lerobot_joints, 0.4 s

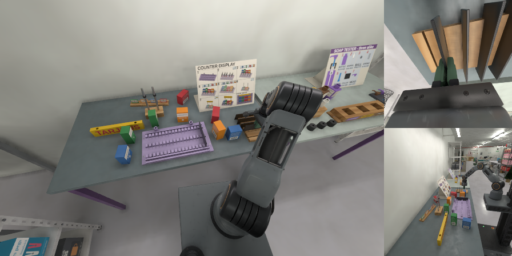R joints 35 42 91 0 48 -130, 474 -294 71, 0 0 -100, 100 7 0, 3. Torso joints 549. Base. Camera 14 157 709, 61 -8 -79, -13 -99 0
{"j1.pos": 35.4, "j2.pos": 42.1, "j3.pos": 90.6, "j4.pos": 0.0, "j5.pos": 47.5, "j6.pos": -129.5, "grip.pos": 4, "t1.pos": 549.0, "forward.pos": 0.0, "left.pos": 0.0, "turn_left.pos": 0.0}

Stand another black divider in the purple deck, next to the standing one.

{"j1.pos": 33.2, "j2.pos": 30.6, "j3.pos": 91.6, "j4.pos": 0.0, "j5.pos": 57.9, "j6.pos": -122.0, "grip.pos": 0, "t1.pos": 549.0, "forward.pos": 0.0, "left.pos": 0.0, "turn_left.pos": 0.0}
